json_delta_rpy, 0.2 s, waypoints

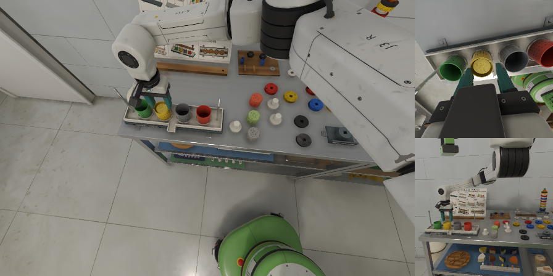R 861 197 100, 0 0 -100, -50 -86 0, 53. Base. Head -24 69. Camera 493 172 583, 33 -15 -93, -41 -91 0

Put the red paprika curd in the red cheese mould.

{"arm": {"position": {"x": -8.4, "y": -36.2, "z": 9.4}, "rotation": {"roll": 0.0, "pitch": 0.0, "yaw": 1.3}, "grip": 0.70}, "base": {"forward": -0.1, "left": 0.1, "turn_left": 0.0}}
